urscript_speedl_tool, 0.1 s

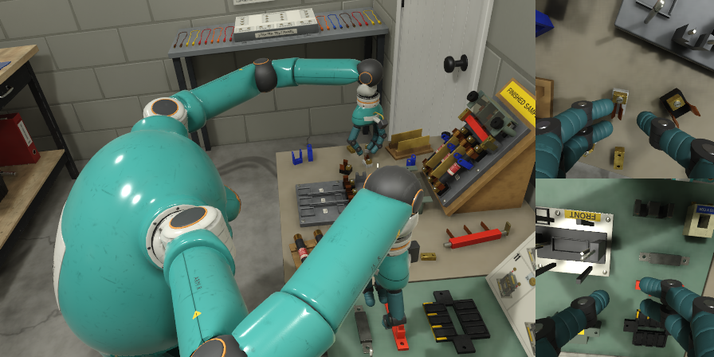R 119 597 441, -1 100 0, -17 0 98, 28, tips 0 -23 145, 12 22 147, -12 22 147. L 211 712 1081, -1 100 0, -93 -1 -36, 21, tips 0 20 145, 12 -19 147, -12 -19 147. Base. Camera 772, -6 59 81, 99 11 0

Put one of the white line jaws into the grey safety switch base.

speedl(in_tool([0.000, 0.000, 0.000, 0.00, 0.00, 0.00]), a=5) # right
rq_move(199) # right
set_thumb([0.000, 0.000, 0.000]) # right
set_index([0.000, 0.000, 0.000]) # right
set_middle([0.000, 0.000, 0.000]) # right
speedl(in_tool([0.005, -0.016, 0.029, -0.03, 0.01, 0.04]), a=5) # left
rq_move(211) # left
set_thumb([0.000, 0.000, 0.000]) # left
set_index([0.000, 0.000, 0.000]) # left
set_middle([0.000, 0.000, 0.000]) # left
set_base([0.000, 0.000, 0.00])
